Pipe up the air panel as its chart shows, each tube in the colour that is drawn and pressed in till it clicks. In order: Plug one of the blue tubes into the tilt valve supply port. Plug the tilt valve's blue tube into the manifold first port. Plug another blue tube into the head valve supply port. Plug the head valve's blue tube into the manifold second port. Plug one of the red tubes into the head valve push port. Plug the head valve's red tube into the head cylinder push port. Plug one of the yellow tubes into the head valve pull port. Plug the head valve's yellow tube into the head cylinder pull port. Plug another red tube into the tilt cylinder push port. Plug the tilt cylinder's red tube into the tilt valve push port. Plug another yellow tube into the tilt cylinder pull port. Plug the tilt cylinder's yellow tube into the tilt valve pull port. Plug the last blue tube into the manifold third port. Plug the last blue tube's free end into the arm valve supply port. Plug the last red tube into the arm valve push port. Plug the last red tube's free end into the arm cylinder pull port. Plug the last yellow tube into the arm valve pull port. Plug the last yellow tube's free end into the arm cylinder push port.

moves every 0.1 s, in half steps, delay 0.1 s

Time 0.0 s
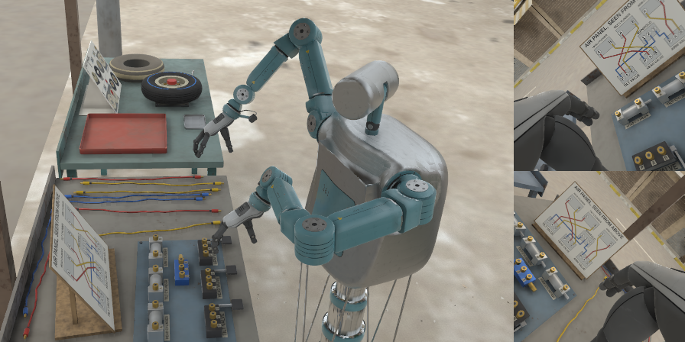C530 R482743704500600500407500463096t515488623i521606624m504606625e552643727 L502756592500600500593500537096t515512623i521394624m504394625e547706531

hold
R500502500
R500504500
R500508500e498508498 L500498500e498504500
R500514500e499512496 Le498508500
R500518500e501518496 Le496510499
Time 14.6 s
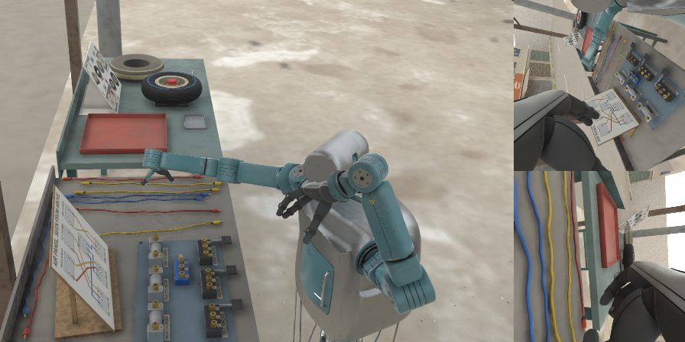C530 R436801760551578536450493586021t516520607i517569608m506544574e496766714 L535693526448581474537494407096t515512623i521394624m504394625e596711498

Rt500501500
Rt500501500 B502504495
Rt500503500 B509514483
Rt500501500i500498500 B517527469
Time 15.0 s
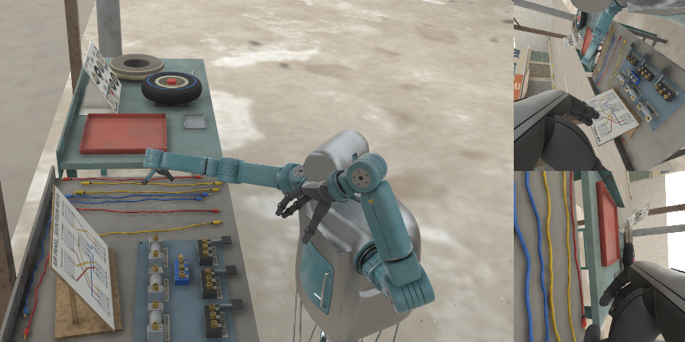C530 R437802761551578535451493587017t517524606i517568608m506543574e497766714 L533693526447581474536494407096t515512623i521394624m504394625e595711498

Rt501504499i501494498m500500498 B524538457
R499498496t500501500i500499500m501500500 B528544449
Rt501505499i501497499m500500499 B528545448
Rt500500501i499503501m500500501 B525540453
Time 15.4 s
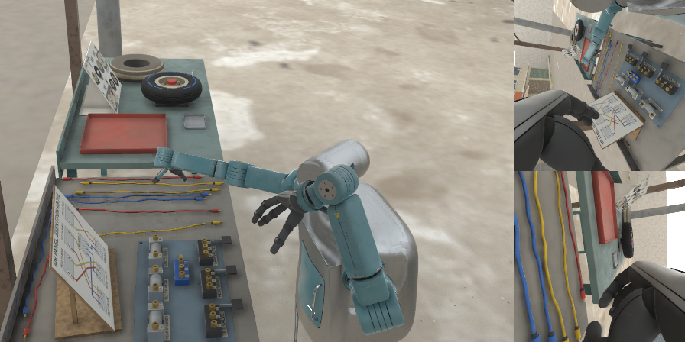C530 R453801762556578528463493593012t517527606i518565607m507543573e505766709 L516693515444581482523494403096t515512623i521394624m504394625e576711481

B520532462
Rm500500501 B513520475
Rt500499500i500501500 B505507491
hold
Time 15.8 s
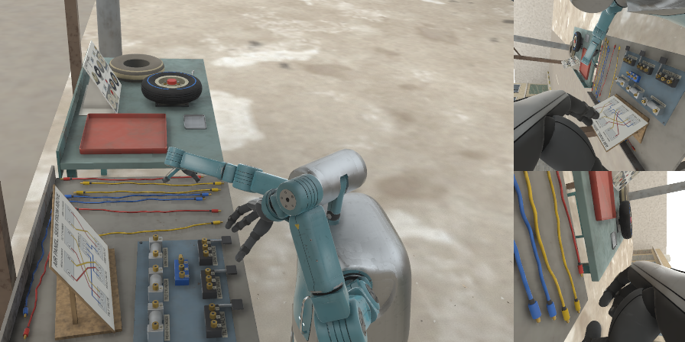C530 R464801761558578522473493596013t517527607i517567608m506543574e512766702 L501693509443581488512494401096t515512623i521394624m504394625e555711468

hold
hold
hold
hold
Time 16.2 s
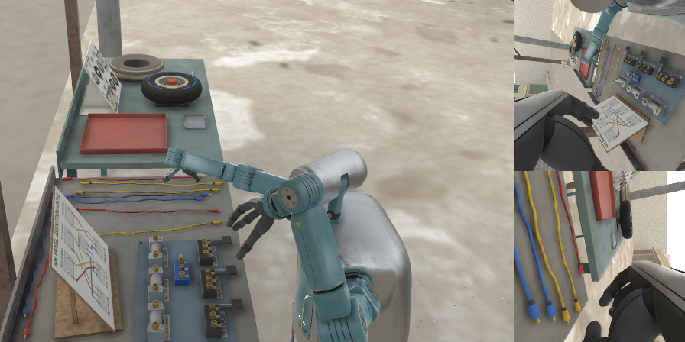C530 R464801762558578522473493596013t517527606i517567608m506543574e512766703 L502693510443581487513494401096t515512623i521394624m504394625e555711468

hold
R491518496498492502500
R481538492494484501500
R475554493492480500500
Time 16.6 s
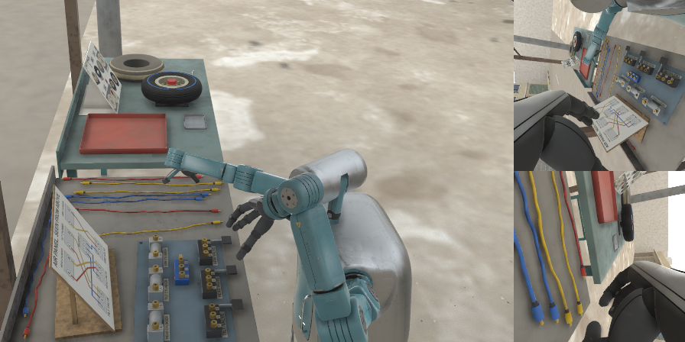C530 R463804761557579524469494595013t517527606i517567608m506543574e512767703 L502693510443581487513494401096t515512623i521394624m504394625e555711468

R474562495489478502500
R486562499491484502500
R501556504496490501500
R509546506498494502500
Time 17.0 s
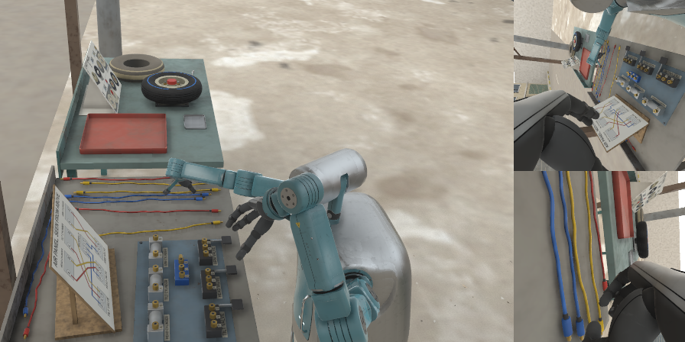C530 R459817760553581526457500590013t517527606i517567608m506543574e512771701 L502693510443581487513494401096t515512623i521394624m504394625e555711468

R511534506
R506518503
hold
R500500500
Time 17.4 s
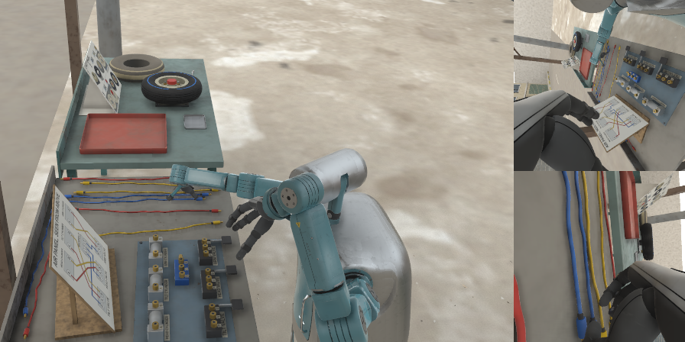C530 R461823761552581526455500589013t517527606i517567608m506543574e515774702 L502693510443581487513494401096t515512623i521394624m504394625e555711468

hold
R502502502t500502500i500498500
R506510503500502500500t500503499i500497499
R511520506500504498500t500502500i500498500
R515528509500504498500t500503499i500498499
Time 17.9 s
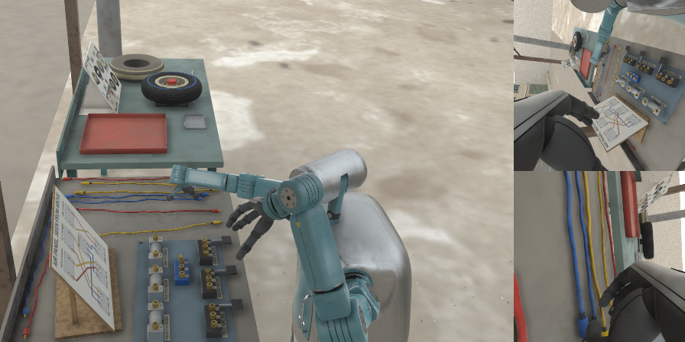C530 R462824762553581526456500590010t517529606i518565607m506543574e515775702 L502693510443581487513494401096t515512623i521394624m504394625e555711468

R516530511500504500500t500500501i500500501
R517526509t500501499i500498499
R515522507500502500500t500499500i500500501
R511516506
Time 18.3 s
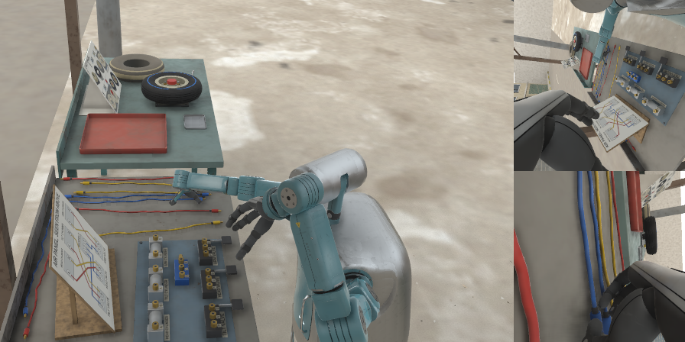C530 R465830764554581524458500591009t517530606i518564607m506543574e515777702 L502693510443581487513494401096t515512623i521394624m504394625e555711468

R509514504
Ri500501500
Ri500501501
hold
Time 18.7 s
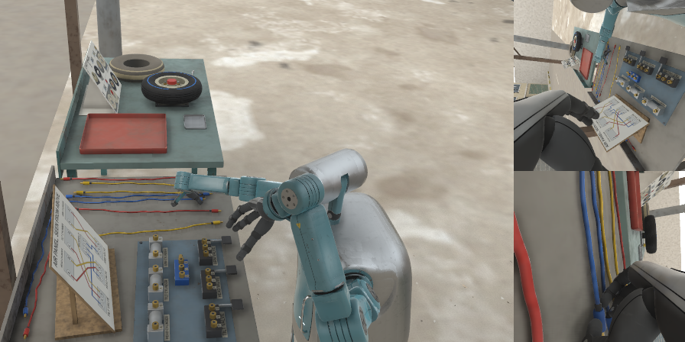C530 R466831764553581525459499591009t517529606i518564607m506543574e516777702 L502693509443581488513494401096t515512623i521394624m504394625e555711468

Rt501499501
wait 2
Rt501502501i500499501
Rt500504501i500496501
hold
Rt500504500i500496500
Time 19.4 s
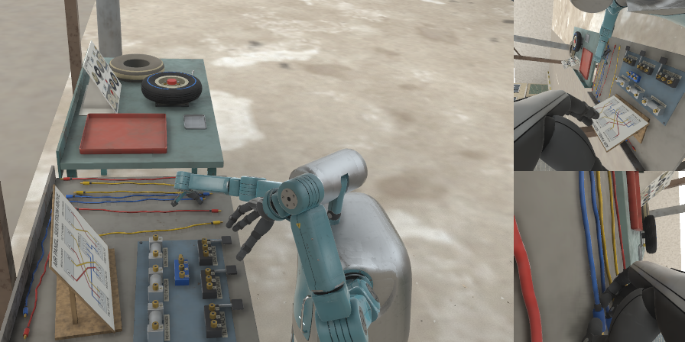C530 R466831765553581525459499591006t517532606i518563607m506543574e517777702 L502693510443581488513494401096t515512623i521394624m504394625e555711468

Ri501495500
Rt501502500
Rt501500499i500498499
Rt502507496i502491496m500500498
